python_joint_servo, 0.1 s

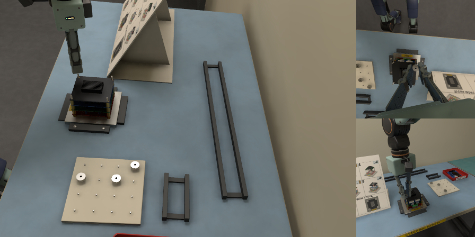R joints -19 5 9 113 -1 62 -171, 376 183 121, 0 0 -100, -34 94 0, 17. Torso joints 225. Base. Camera 585 -499 675, 6 68 -73, 100 1 9
arm.servo_j([-0.338, 0.091, 0.158, 1.968, -0.017, 1.083, -2.987])
arm.gripper.move(0.017)
torso.move(0.225)
base.move(0.000, 0.000, 0.000)

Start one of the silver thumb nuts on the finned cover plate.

arm.servo_j([-0.337, 0.095, 0.158, 1.979, -0.018, 1.067, -2.986])
arm.gripper.move(0.010)
